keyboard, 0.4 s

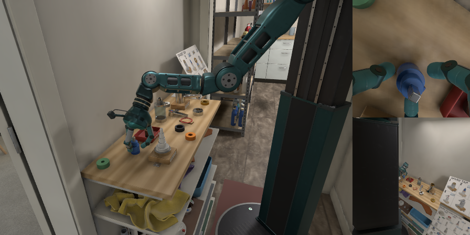R -170 443 711, -22 97 7, 35 1 94, 45, tips 0 -31 153, 27 15 152, -27 15 152. Base. Camera 1381, -1 43 90, 100 3 0

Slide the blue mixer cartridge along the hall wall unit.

> a2 r11 k4 q2 l11
